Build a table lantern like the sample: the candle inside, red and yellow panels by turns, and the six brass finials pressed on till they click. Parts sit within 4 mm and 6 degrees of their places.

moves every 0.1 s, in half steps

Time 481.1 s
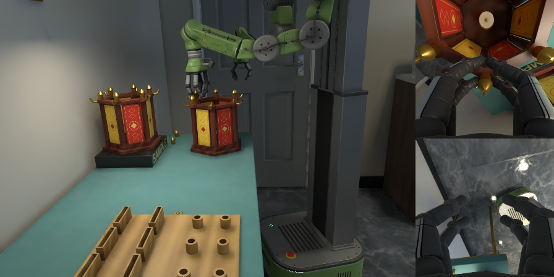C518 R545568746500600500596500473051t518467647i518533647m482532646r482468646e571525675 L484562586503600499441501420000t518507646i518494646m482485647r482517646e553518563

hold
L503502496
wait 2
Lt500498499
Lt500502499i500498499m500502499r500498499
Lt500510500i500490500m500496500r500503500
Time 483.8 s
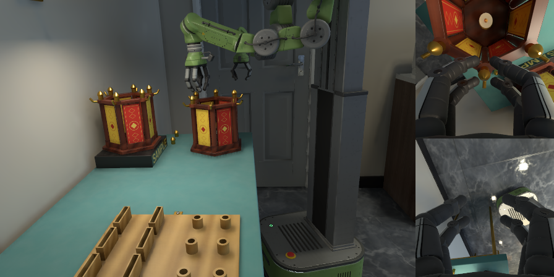C518 R545568745500600500596500473051t518467647i518533647m482532646r482468646e571526675 L484555586503600499441501420012t518513647i518485646m482485646r482517646e553512563

Lt500495500i500505500m500505500r500496500
Lt500495500i500505500m500505500r500496500
Lt500495500i500505500m500505500r500496500
Lt500495500i500505500m500505500r500496500
Lt500496500i500505500m500505500r500496500
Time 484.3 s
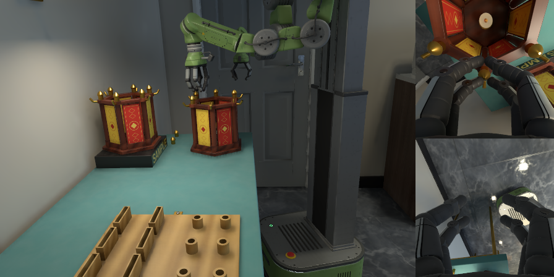C518 R545568746500600500596500473051t518467647i518533647m482532646r482468646e571526675 L484555586503600499441501420000t518506647i518492647m482492647r482511646e553512563

Li500505500m500505500r500496500
L502506498r500496500
L502512498r500495500
L503518496i500503499m500501500r500495500
L505526497t500495498i500507497m500505498r500496498
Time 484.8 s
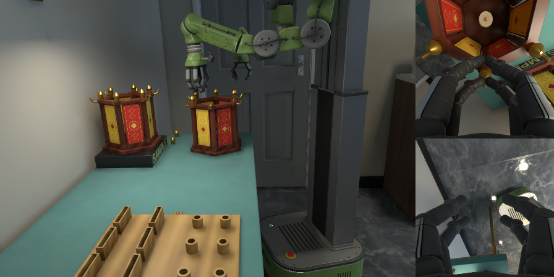C518 R546568746500600500596500473051t518467647i518533647m482532646r482468646e571526675 L484556586502600499441501420000t518506647i518493648m482494647r482508647e553513563

L505532497i500508496m500507497r500495497
L505536495r500496498
L503534495i500507497m500506498
hold
L505522495r500494499
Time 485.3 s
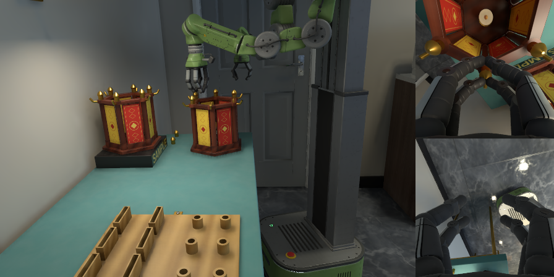C518 R546568746499600500596501473051t518467647i518533647m482532646r482468646e571526675 L484556586500600500441500420000t518506647i518494647m482494646r482510646e553515563

L505512495i500506497
L503500495
L503492496t500496498
L503492496t500502498i500500498m500500499r500499499
Lt500512499i500490499m500489500r500509500
